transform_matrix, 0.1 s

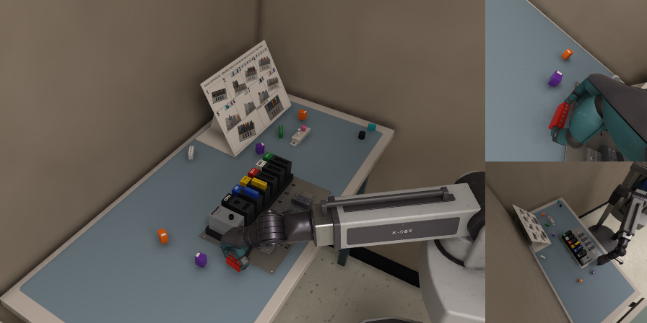R 637 91 58, 0 0 -100, 89 -46 0, 24, tips 15 14 122, 15 74 123, 7 32 73, -8 28 67, -17 30 58. Base. Camera 422 902 1142, 18 -74 -65, -97 -25 1
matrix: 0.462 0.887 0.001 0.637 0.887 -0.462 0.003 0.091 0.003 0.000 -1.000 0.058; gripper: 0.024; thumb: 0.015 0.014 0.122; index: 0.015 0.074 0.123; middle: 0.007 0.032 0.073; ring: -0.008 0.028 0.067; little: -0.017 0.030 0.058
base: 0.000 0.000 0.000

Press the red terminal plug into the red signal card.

matrix: 0.462 0.887 0.001 0.637 0.887 -0.462 0.002 0.091 0.002 0.000 -1.000 0.071; gripper: 0.009; thumb: 0.016 0.027 0.120; index: 0.016 0.061 0.122; middle: 0.007 0.032 0.070; ring: -0.008 0.029 0.065; little: -0.016 0.031 0.057
